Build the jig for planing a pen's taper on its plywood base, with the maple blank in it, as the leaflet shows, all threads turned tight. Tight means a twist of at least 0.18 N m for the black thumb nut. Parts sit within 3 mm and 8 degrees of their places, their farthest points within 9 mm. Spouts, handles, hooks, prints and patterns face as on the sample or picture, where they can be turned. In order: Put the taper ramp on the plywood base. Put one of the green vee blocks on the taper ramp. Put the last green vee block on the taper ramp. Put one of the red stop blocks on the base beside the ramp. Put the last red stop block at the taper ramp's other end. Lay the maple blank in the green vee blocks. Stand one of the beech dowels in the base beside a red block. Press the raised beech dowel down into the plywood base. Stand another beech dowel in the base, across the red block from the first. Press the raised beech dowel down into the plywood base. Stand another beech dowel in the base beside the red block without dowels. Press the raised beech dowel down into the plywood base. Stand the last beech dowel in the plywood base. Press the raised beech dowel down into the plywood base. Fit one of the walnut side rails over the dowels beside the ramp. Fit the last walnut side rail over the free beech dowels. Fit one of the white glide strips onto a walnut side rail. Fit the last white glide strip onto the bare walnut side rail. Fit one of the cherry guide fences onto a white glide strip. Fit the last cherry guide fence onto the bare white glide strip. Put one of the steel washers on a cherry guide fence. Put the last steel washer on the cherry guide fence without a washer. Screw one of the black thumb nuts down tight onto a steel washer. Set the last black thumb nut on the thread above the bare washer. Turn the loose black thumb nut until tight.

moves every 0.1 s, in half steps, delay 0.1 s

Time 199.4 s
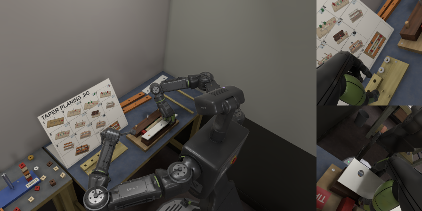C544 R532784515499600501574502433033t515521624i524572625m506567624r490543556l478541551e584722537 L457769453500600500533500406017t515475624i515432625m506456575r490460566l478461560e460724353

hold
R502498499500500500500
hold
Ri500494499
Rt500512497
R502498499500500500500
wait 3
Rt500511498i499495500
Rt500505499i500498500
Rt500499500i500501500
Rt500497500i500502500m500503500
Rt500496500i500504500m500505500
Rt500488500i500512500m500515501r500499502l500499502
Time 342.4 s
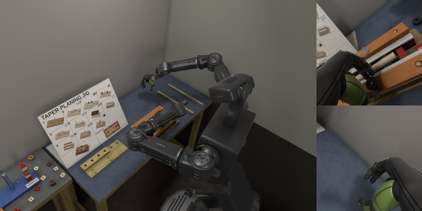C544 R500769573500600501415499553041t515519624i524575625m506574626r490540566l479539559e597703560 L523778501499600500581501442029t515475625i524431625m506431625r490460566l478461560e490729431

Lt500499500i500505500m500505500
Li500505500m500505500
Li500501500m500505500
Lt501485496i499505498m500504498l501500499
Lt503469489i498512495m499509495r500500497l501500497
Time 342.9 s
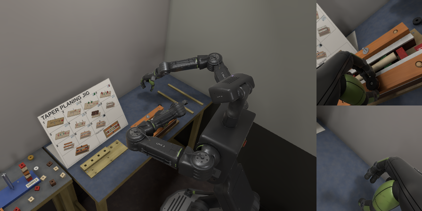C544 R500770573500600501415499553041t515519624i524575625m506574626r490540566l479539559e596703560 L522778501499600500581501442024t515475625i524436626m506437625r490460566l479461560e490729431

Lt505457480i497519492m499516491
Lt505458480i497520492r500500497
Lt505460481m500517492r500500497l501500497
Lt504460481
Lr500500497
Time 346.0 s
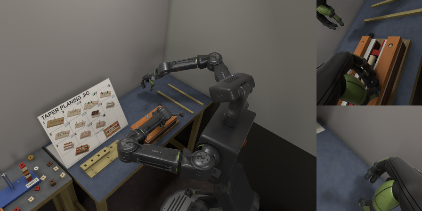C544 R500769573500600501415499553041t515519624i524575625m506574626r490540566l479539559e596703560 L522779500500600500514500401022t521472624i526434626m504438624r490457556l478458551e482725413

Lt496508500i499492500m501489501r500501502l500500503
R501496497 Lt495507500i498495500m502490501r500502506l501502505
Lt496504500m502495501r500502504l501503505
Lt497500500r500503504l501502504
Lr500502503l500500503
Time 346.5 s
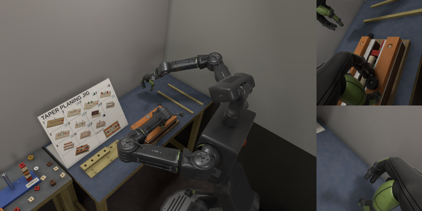C544 R500769573500600501415499553041t515519624i524575625m506574626r490540566l479539559e596703560 L522779501500600500514500401039t516480624i524427626m506427625r490459561l479460556e482725413

Li500501500r500501503l500500502
Ll500500502
Lr500500502
R503498496500502500500t500496500i500504500m500504500 L500492496r500500502
R512498492500506500500 L499474494
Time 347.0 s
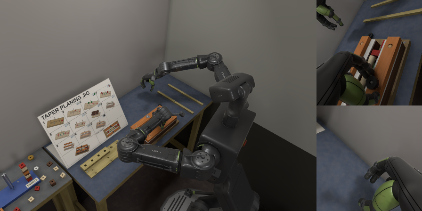C544 R500769573500600501416499553042t515518624i524575625m506575626r490540566l479539559e596703560 L522778500500600500514500401037t515479624i524428626m506427625r490461565l478461559e482725413

R524496489500514500500 L492460488r500499501
R536496483500522500500 L470460463
R544496480502528499500 L448470436
R548500475502530499500 L437478421e486480398
R551508476500532500500 L431486418
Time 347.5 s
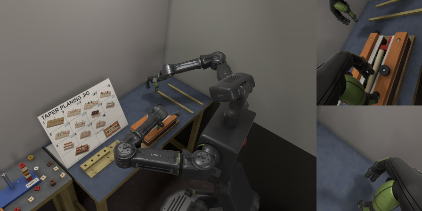C544 R510769569500600502429498570049t515515624i524578625m506578626r490540566l479539559e602701561 L512770488500600500514500401037t515479624i524428626m506427625r490460566l478461559e479719396

R550532479500532500500 L432494419
R547558483499530498500e497518504 L432498421
R539570484499524498500e490520502 L434498425
R529570486500518500500e491534504 L441498430
R520556491500512500500e496544506 L454498444
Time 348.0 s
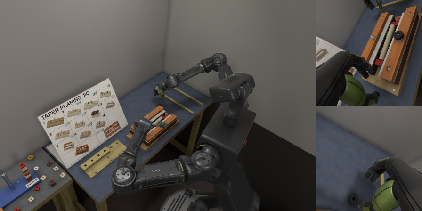C544 R521785564500600502448499586049t515515624i524578625m506578626r490540566l479539559e603707562 L494769467500600500514500401037t515479624i524428626m506427625r490460566l478461559e482719368

R512536497500506500500 L470498463
R506518499500502500500 L485498483
hold
hold
hold
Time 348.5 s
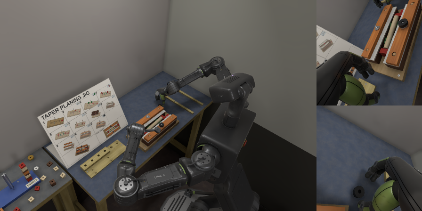C544 R523790564500600501451499587049t515515624i524578625m506578626r490540566l479539559e603711563 L489769462500600500514500401037t515479624i524428626m506427625r490460566l478461559e484719363

R501496497
hold
R501496497
R499496498
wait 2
R502500499t500502500i500499500m500498500
R504518500t501505500i500498500m500497499
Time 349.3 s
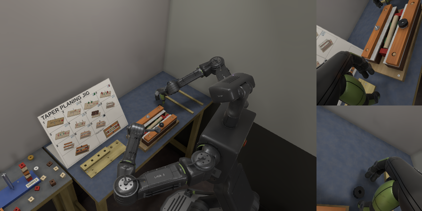C544 R522790564500600501451499587049t515515624i524578625m506578626r490540566l479539559e603711563 L489769462500600500514500401037t515479624i524428626m506427625r490460566l478461559e484719363

R505536502500502500500t501515498i499493499m500493498r500500498l500501498
R503542501t500505499i499497499m500497499r499500500l500501500
R502536499t501514497i499492499m500492498r500500498l500501499
R502522499t500494501i500501501m500501501r500500501l501500501
Rm500502501
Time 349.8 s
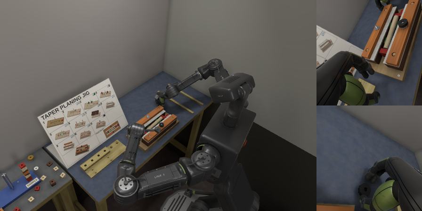C544 R523799564500600501452499587029t516528623i523572624m506571624r490541565l478540559e601716563 L489769463500600500514500401037t515479624i524428626m506427625r490460566l478461559e484719363

hold
hold
Rt500505500i500494500m500496500
hold
Ri500494500m500495500
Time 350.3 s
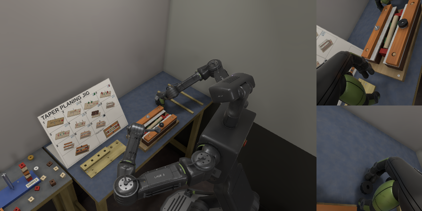C544 R523799564500600501451499587035t515522624i523572626m506572625r490540566l479539559e601716563 L489769462500600500514500401037t515479624i524428626m506427625r490460566l478461559e484719363

Rt500504500i500494500m500495500
Rt499504500i500494500m500495500
Ri500494500m500495500
Rt500499500i500499499m500495500
Rt500501500i500497499m501500500
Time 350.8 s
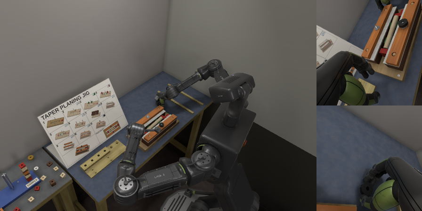C544 R523799564500600501451499587024t514526625i524564626m506565625r490540566l479539559e601716563 L489769462500600500514500401037t515479624i524428626m506427625r490460566l478461559e484719363

Rt501507499i500496499m500499500
Rt501512497i500494499m500498499r500500497l500500497
Rt501510498i499495499
Ri499494499m500496499
Rm500496498r500500497l500500498
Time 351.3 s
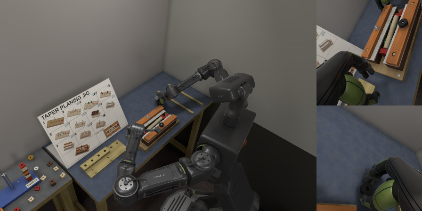C544 R523799564500600501451499587023t515527624i524564626m506565625r490540563l479539557e601716563 L489769462500600500514500401037t515479624i524428626m506427625r490460566l478461559e484719363

Rl500500498
Rt501509498i499494498r500500497l501501498
Rt501510498r500500497l501501498
Rl500501498
Rr500501497l500500498
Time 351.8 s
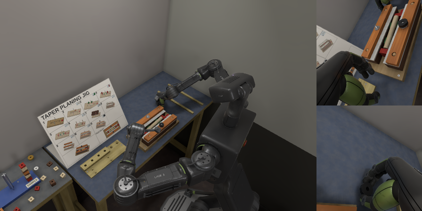C544 R523799564500600501451499587023t515527625i524563626m507565625r491540559l479540554e601716563 L489769462500600500514500401037t515479624i524428626m506427625r490460566l478461559e484719363

R502500499l500501498
hold
Rt502511497r499501499l500501499
Ri499494498
hold
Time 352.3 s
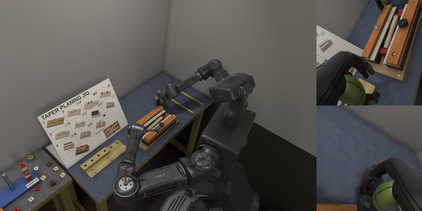C544 R523799564500600501451499587022t515527624i524564626m507565625r490542557l479541552e601716563 L489769462500600500514500401037t515479624i524428626m506427625r490460566l478461559e484719363

R501490497500498500500m500496499r500501499
R499474494500494500500i499493499
R494452483500482500500t501511498r500501499e513470500
R488432470500468500500i498492498
R483422459500456500500 L503498496
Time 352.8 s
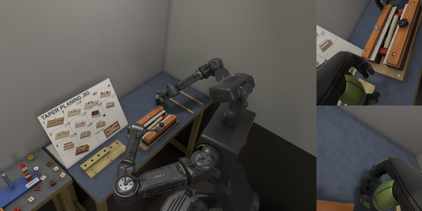C544 R522794563500600501446499584022t515527624i525564626m507565625r490543556l478542551e603713563 L489769463500600500514500401037t515479624i524428626m506427625r490460566l478461559e484719363

R480414452500450500500
R478422448500444500500e516464497
R475436446498438501500e509468496
R473458442498434501500e498480496
R474480439500434500500e488492497
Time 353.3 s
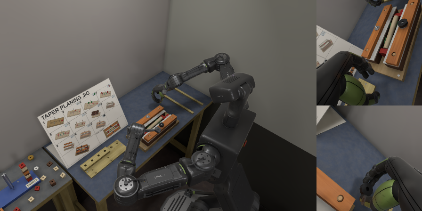C544 R516774550500600501412499548022t515527625i524563626m507564625r490543556l478542551e608703562 L489769462500600500514500401037t515479624i524428626m506427625r490460566l478461559e484719363

R474492439500434500500e479496497
R476498438500432500500e473494495
R474498439501432502500
R474498439500432500500
R475498441500436500500
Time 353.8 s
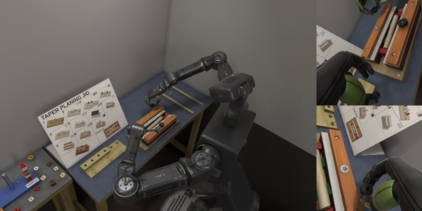C544 R507772531500600502402500480022t515527625i524563626m507564625r490543556l478542551e599702560 L489769462500600500514500401037t515479624i524428626m506427625r490460566l478461559e484719363

R478498444498438501500
R483500453498448501500
R489506467501464502500
R496508482501480502500
hold
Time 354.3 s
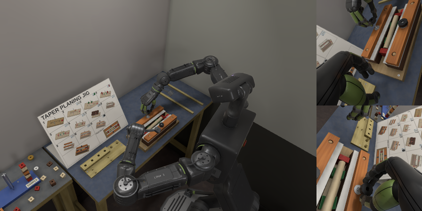C544 R502773519499600501421500438022t515527625i524563626m507564625r490543556l478542551e590709559 L489769462500600500514500401037t515479624i524428626m506427625r490460566l478461559e484719363

hold
hold
hold
hold
R502502499501500502500
R501504497502500504500
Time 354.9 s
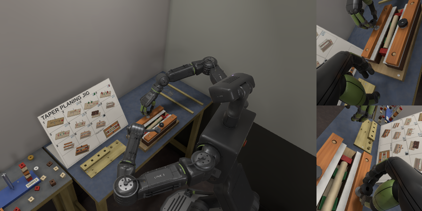C544 R502773519499600501422500437022t515527625i524563626m507564625r490543556l478542551e590710559 L489769462500600500514500401037t515479624i524428626m506427625r490460566l478461559e484719363

R502506499e495498498
R502508499
R502508499i499494498
R502508499
R502498499
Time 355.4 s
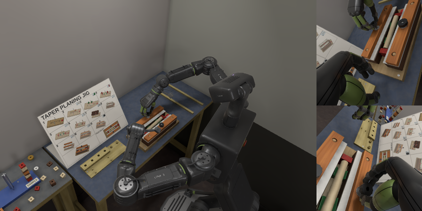C544 R502776519498600502422499437022t515527625i524563626m507564625r490543556l478542551e590710559 L489769462500600500514500401037t515479624i524428626m506427625r490460566l478461559e484719363

hold
hold
hold
hold
hold
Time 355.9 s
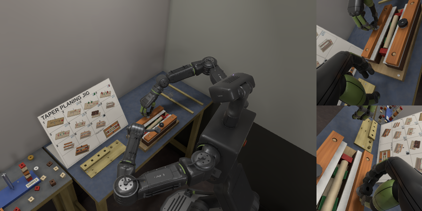C544 R502775519498600502422499437022t515527625i524563626m507564625r490543556l478542551e590710559 L489769462500600500514500401037t515479624i524428626m506427625r490460566l478461559e484719363

R502494499
R502490499
R502490499
hold
hold
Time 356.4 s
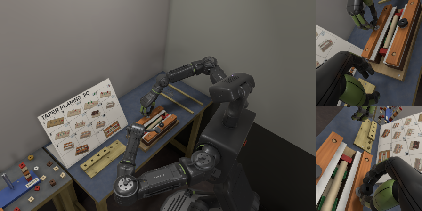C544 R502774519498600502422499437022t515527625i524564626m507564625r490543556l478542551e590709559 L489769462500600500514500401037t515479624i524428626m506427625r490460566l478461559e484719363

hold
R502500499503500501500
R504504498507500501500
R503506496507500501500
R502508499
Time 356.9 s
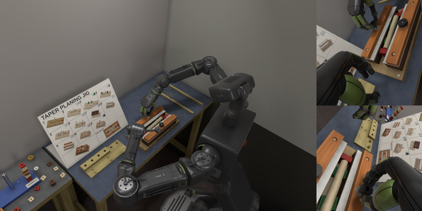C544 R502775519497600505422501437022t515527625i524564626m507564625r490543556l478542551e590708559 L489769462500600500514500401037t515479624i524428626m506427625r490460566l478461559e484719363

R502508499
R502498499
hold
hold
hold
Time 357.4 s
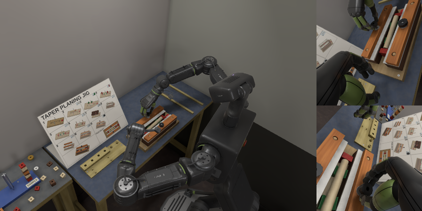C544 R502776519497600506422501437023t515527625i524564626m507564625r490543556l478542551e589708559 L489769462500600500514500401037t515479624i524428626m506427625r490460566l478461559e484719363

hold
hold
R503492501
R503488501
hold
hold
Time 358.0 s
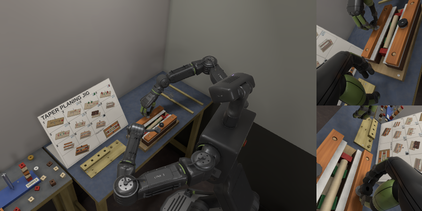C544 R502774519497600506422501437022t515527625i524564626m507564625r490543556l478542551e590708559 L489769462500600500514500401037t515479624i524428626m506427625r490460566l478461559e484719363

hold
R502500499498500496500
R499502498491500491500
R499506498489500492500
R500508500
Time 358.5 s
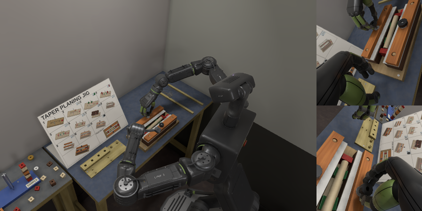C544 R502775519502600501422502437022t515527625i524564626m507564625r490543556l478542551e588710559 L489769462500600500514500401037t515479624i524428626m506427625r490460566l478461559e484719363

R502508499
R504498498
R502496499
hold
R502498499
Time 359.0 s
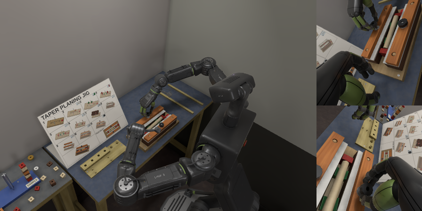C544 R502775519502600501422502437022t515527625i524563626m507564625r490543556l478542551e588710559 L489769462500600500514500401037t515479624i524428626m506427625r490460566l478461559e484719363

hold
hold
R502494499
R502490499
R502490499
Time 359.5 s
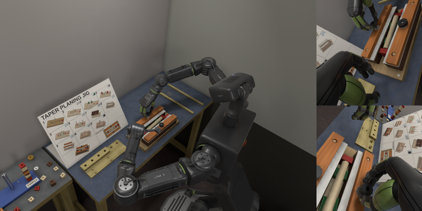C544 R502775519502600501422502437022t515527625i524563626m507564625r490543556l478542551e588710559 L489769462500600500514500401037t515479624i524428626m506427625r490460566l478461559e484719363

hold
hold
hold
R504500498504500503500
R505504497509500509500
R505506497510500511500
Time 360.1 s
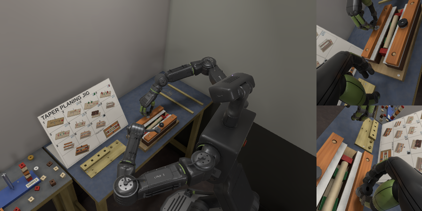C544 R502774519501600502422502437022t515527625i524563626m507564625r490543556l478542551e589710559 L489769462500600500514500401037t515479624i524428626m506427625r490460566l478461559e484719363

R506506499
R504506498
R502508499
R500508500
R502508499t501512497i500495499
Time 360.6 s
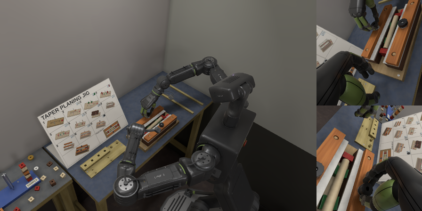C544 R502777519497600506422501437022t515527625i524563626m507564625r490543556l478542551e590710559 L489769462500600500514500401037t515479624i524428626m506427625r490460566l478461559e484719363

R502498499
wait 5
Rt501510498i499495499
Rt500504499i500498499m500498499
Rt500499500i500501500m500501500
Rt500497500i500503500m500503500
Rt500496500i500505500m500505500
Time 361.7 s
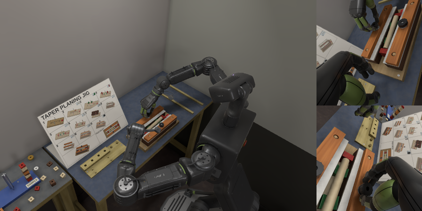C544 R502777519497600506422501437025t515525625i525564626m507565625r490543556l478542551e590710559 L489769462500600500514500401037t515479624i524428626m506427625r490460566l478461559e484719363

R504498498
Rt500499500i500505500m500502500r500499501l500499501
Rt500501500i499502500r500497503l500498504
Rr500498506l500499503
R510500507496500497500i499499500r500499504l501499506
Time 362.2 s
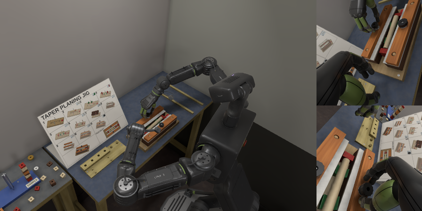C544 R502777519497600506422501437032t515523625i524570626m507569625r490541558l478540553e590710559 L489769462500600500514500401037t515479624i524428626m506427625r490460566l478461559e484719363

R516506515491500495500t500501500r500500503
R507506521491500495500r500500502l501499504
R493504528r500500502l500500502
R490504536i499496499r500500502l500500501
R496502539i499493499r500500502
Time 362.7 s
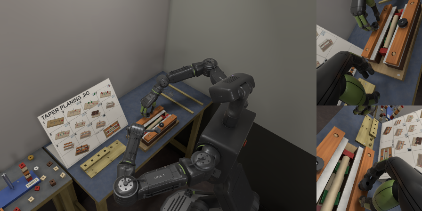C544 R502778522499600501422500437034t515524625i525575626m507570625r490540563l479539559e591713560 L489769462500600500514500401037t515479624i524428626m506427625r490460566l478461559e484719363

R480502505i499491498r500500502
R457500454i500492498e443496478
R477496442i500499500e461484483
R520496458i500502501r500500501
R537498461
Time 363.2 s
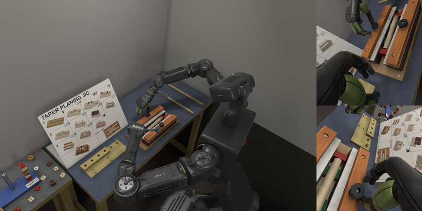C544 R496778519500600501422501437031t510522625i524567625m507569625r490540565l479539559e586712558 L489770462500600500514500401037t515479624i524428626m506427625r490460566l478461559e484719363

R532498450t508504500
R546496472t511510499
R568496513t507513498
R543500531t502504499
R495500522t499500500e498504501
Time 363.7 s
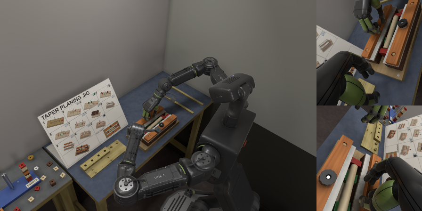C544 R509778516499600501422500437028t517526624i523569626m507569625r490540566l479539559e595711561 L489769462500600500514500401037t515479624i524428626m506427625r490460566l478461559e484719363

R474498519t498498501e480500494
R471498529t498498501m499499500
R476500533m498495499
R480500533m498493499
R491500537m499494499
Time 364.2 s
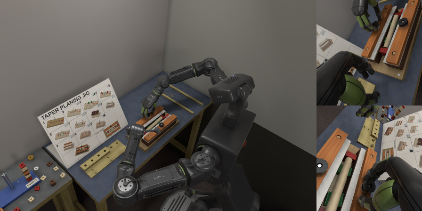C544 R503778521500600501422500437033t515524625i524573626m506571626r490540566l479539559e591713560 L489769462500600500514500401037t515479624i524428626m506427625r490460566l478461559e484719363

R498500538i499494499m500499500
R481500502i499492499
R457498454i500492498e443494478
R476496443i500498499e459488484
R519498460i500501500l500500501e504484500
